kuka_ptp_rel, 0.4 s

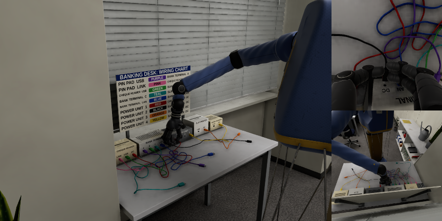R joints 75 47 -101 93 -58 -9 66, 781 -277 34, 10 16 -98, 37 91 19, 4, tips 0 -17 158, 15 8 159, -15 12 160. Torso joints 858. Camera 117 1081 721, 44 -85 -29, -89 -45 -2

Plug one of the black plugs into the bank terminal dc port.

PTP_REL {A1 -0.19, A2 -0.32, A3 0.02, A4 -1.01, A5 0.22, A6 0.29, A7 -0.62}
GRIP(0.0)
